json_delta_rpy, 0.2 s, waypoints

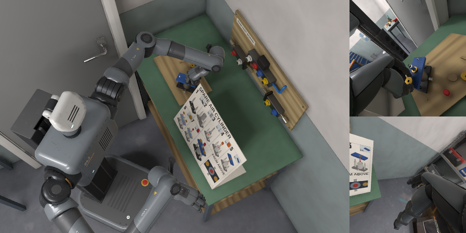R 506 1 295, 0 0 -100, 100 0 0, 96, tips 17 -13 122, 29 106 124, 6 107 125, -18 107 121. L 280 599 111, 1 0 -100, 72 70 1, 17, tips 17 -32 123, 25 -66 124, 6 -64 123, -13 -40 61. Camera 621 -265 1745, -20 35 -91, 91 41 -4

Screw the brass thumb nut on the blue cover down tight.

{"right": {"position": {"x": -0.7, "y": 1.2, "z": 0.4}}, "left": {"position": {"x": -2.1, "y": 0.3, "z": -0.3}, "rotation": {"roll": 0.0, "pitch": -0.1, "yaw": 1.4}, "grip": 0.19, "thumb": {"thumb_x": -0.2, "thumb_y": 0.2, "thumb_z": -0.1}, "index": {"index_x": 0.0, "index_y": -0.7, "index_z": 0.0}, "middle": {"middle_x": 0.0, "middle_y": -0.8, "middle_z": -0.1}, "ring": {"ring_x": 0.0, "ring_y": -0.1, "ring_z": 1.2}}}
